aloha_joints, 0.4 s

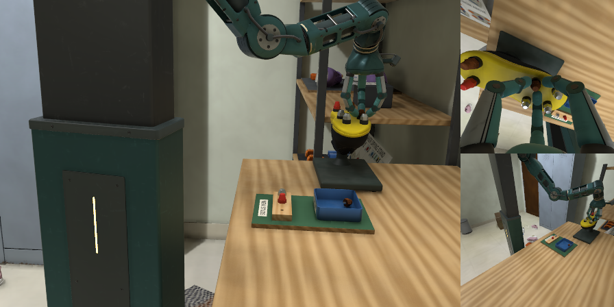R joints 56 35 74 35 -86 121, 426 -398 1008, 3 -3 -100, -99 -12 -2, 22, tips 0 -20 152, 16 9 152, -17 10 153. Torso joints 814. Base. Camera -832 -432 1207, 93 28 -25, 29 -96 1
[0.977, 0.602, 1.290, 0.613, -1.500, 2.114, 0.15, 0.000, -0.020, 0.152, 0.016, 0.009, 0.152, -0.017, 0.010, 0.153, 0.814, 0.000, 0.000, 0.000]

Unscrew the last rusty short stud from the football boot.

[0.880, 0.496, 1.478, 0.134, -1.242, 2.943, 0.16, 0.000, -0.020, 0.153, 0.017, 0.010, 0.152, -0.017, 0.010, 0.153, 0.814, 0.000, 0.000, 0.000]
